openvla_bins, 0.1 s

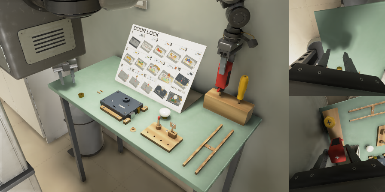R 323 -111 952, 0 82 57, -67 43 -61, 56. L -376 -74 1181, 1 82 57, 89 -27 38, 41. Base. Camera 659, 0 -82 -57

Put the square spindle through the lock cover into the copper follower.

126 120 121 128 128 128 120 128 128 128 128 128 128 96 128 128 128
